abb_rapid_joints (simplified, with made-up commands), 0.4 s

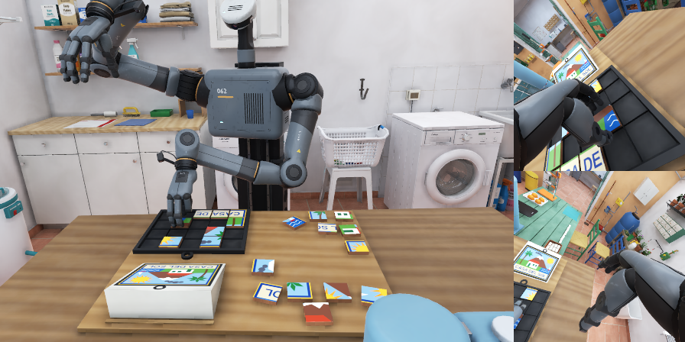R joints 93 79 -52 112 87 -92 55, 562 -200 453, 0 0 -100, 100 0 0, 96, tips 17 -13 122, 29 106 123, 6 107 125, -18 107 121. L joints 29 3 -58 101 -11 -106 76, 477 -76 45, -1 1 -100, -97 -25 0, 53, tips 16 -11 124, 27 -80 125, 6 -80 125, -13 -42 56. Torso joints 716. Base. Camera 1251 410 497, -90 -29 -34, -29 96 -3
T_ROB_R: MoveAbsJ [92.7,79.1,-51.7,111.6,87.2,-91.8,54.8], v10, fine, tool0;
T_ROB_R: g_MoveTo 96.0;
T_ROB_R: Set_thumb [16.8,-12.7,121.9];
T_ROB_R: Set_index [29.1,106.0,123.5];
T_ROB_R: Set_middle [5.6,107.0,124.6];
T_ROB_R: Set_ring [-18.0,106.8,121.1];
T_ROB_L: MoveAbsJ [28.7,2.7,-58.3,101.3,-11.1,-105.6,75.5], v10, fine, tool0;
T_ROB_L: g_MoveTo 52.9;
T_ROB_L: Set_thumb [16.5,-10.9,123.6];
T_ROB_L: Set_index [26.6,-80.3,124.6];
T_ROB_L: Set_middle [5.6,-80.4,124.8];
T_ROB_L: Set_ring [-13.5,-41.8,56.4];
Set_torso [716.0];
Set_base [0.0,0.0,0.0];

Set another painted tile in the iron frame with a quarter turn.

T_ROB_R: MoveAbsJ [92.7,79.0,-51.8,111.8,87.1,-91.7,55.0], v10, fine, tool0;
T_ROB_R: Set_index [29.1,105.9,123.5];
T_ROB_L: MoveAbsJ [27.5,10.1,-52.7,108.0,-8.0,-105.0,71.0], v200, fine, tool0;
T_ROB_L: g_MoveTo 57.0;
T_ROB_L: Set_thumb [16.5,-9.9,123.6];
T_ROB_L: Set_index [26.4,-82.6,124.6];
T_ROB_L: Set_middle [5.6,-82.5,124.8];
T_ROB_L: Set_ring [-13.3,-39.8,65.6];
Set_torso [717.1];
